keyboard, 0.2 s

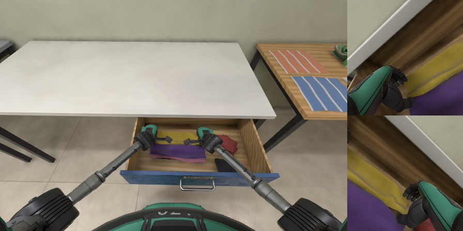R 144 714 381, 0 100 7, 1 -7 100, 46, tips 15 16 124, 21 78 125, 4 78 125, -12 78 122, -28 80 109. L -105 709 392, 0 100 7, -1 7 -100, 44, tips 15 -18 124, 21 -76 125, 4 -77 125, -12 -77 122, -28 -79 110. Base. Head 0 49. Camera 1359, 0 79 61, 100 0 0

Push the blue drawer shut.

R> r10 w1 L> r9 s1
